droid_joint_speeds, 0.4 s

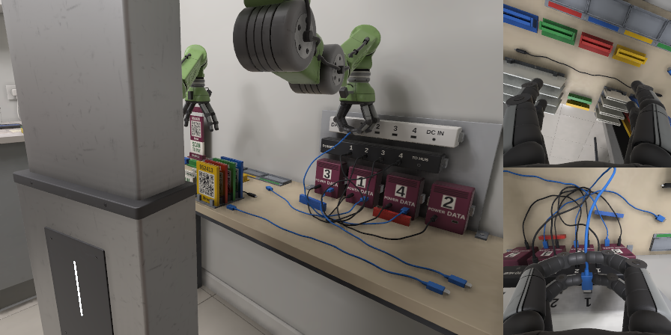R joints 7 -5 70 48 122 146 41, 533 -252 234, 2 -1 -100, 27 96 0, 0, tips 18 -7 130, 18 4 130, -18 13 130, -18 -15 130. L joints 17 45 -25 100 74 -164 148, 560 342 207, 2 1 -100, 1 -100 -1, 126, tips 18 74 147, 18 -74 147, -18 -74 147, -18 74 147. Torso joints 801. Base. Camera -404 -408 367, 85 45 -26, 47 -88 2

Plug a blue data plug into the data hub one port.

[0.00, 0.07, -0.08, 0.01, 0.04, -0.06, 0.04, 1.00, 0.000, 0.000, 0.000, 0.000, 0.000, 0.000, 0.000, 0.000, 0.000, 0.000, 0.000, 0.000, 0.00, 0.00, 0.01, -0.01, -0.01, 0.01, -0.01, 0.00, 0.000, 0.000, 0.000, 0.000, 0.000, 0.000, 0.000, 0.000, 0.000, 0.000, 0.000, 0.000, 0.000, 0.000, 0.000, 0.000]
